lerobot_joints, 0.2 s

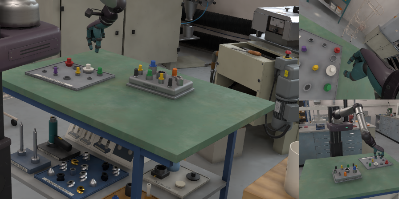R joints -21 77 -31 58 -94 -56 73, 691 187 102, 1 3 -100, 37 93 3, 14, tips 15 26 125, 15 67 125, 7 43 74, -10 40 66, -22 39 60. Torso joints 877. Base. Camera -863 -917 621, 82 44 -36, 49 -87 7
{"j1.pos": -21.1, "j2.pos": 76.9, "j3.pos": -30.7, "j4.pos": 57.5, "j5.pos": -94.4, "j6.pos": -56.3, "j7.pos": 72.5, "grip.pos": 14, "thumb_x.pos": 14.8, "thumb_y.pos": 26.5, "thumb_z.pos": 124.7, "index_x.pos": 15.2, "index_y.pos": 67.0, "index_z.pos": 125.1, "middle_x.pos": 6.6, "middle_y.pos": 43.2, "middle_z.pos": 74.0, "ring_x.pos": -10.2, "ring_y.pos": 40.1, "ring_z.pos": 65.8, "little_x.pos": -21.8, "little_y.pos": 38.9, "little_z.pos": 59.6, "t1.pos": 876.7, "forward.pos": 0.0, "left.pos": 0.0, "turn_left.pos": 0.0}

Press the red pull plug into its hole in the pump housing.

{"j1.pos": -26.2, "j2.pos": 78.5, "j3.pos": -29.9, "j4.pos": 54.8, "j5.pos": -95.0, "j6.pos": -54.7, "j7.pos": 75.0, "grip.pos": 14, "thumb_x.pos": 15.0, "thumb_y.pos": 26.5, "thumb_z.pos": 124.7, "index_x.pos": 15.9, "index_y.pos": 66.1, "index_z.pos": 125.0, "middle_x.pos": 6.6, "middle_y.pos": 43.4, "middle_z.pos": 74.2, "ring_x.pos": -10.2, "ring_y.pos": 40.1, "ring_z.pos": 65.8, "little_x.pos": -21.5, "little_y.pos": 38.8, "little_z.pos": 59.6, "t1.pos": 876.7, "forward.pos": 0.1, "left.pos": 0.0, "turn_left.pos": 0.0}
